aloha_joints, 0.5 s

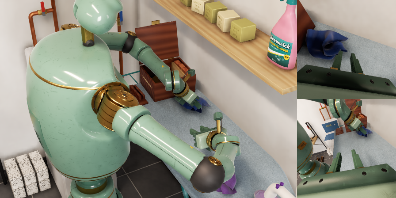R joints 70 66 -96 110 -38 43 -110, 383 -143 1018, 1 93 -37, 100 -2 -1, 32. L joints 70 26 -94 104 56 -97 124, 515 93 941, 61 7 -79, 14 -99 2, 26. Torso joints 402. Base. Camera -268 -1173 2016, 33 75 -58, 91 -41 -1
[1.222, 0.458, -1.641, 1.810, 0.979, -1.694, 2.167, 0.23, 1.221, 1.150, -1.680, 1.918, -0.666, 0.756, -1.921, 0.29, 0.402, 0.000, 0.000, 0.000]

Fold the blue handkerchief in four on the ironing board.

[1.318, 0.367, -1.502, 1.537, 1.446, -1.755, 2.043, 0.26, 1.221, 1.150, -1.681, 1.918, -0.666, 0.756, -1.920, 0.29, 0.402, 0.000, 0.000, 0.000]
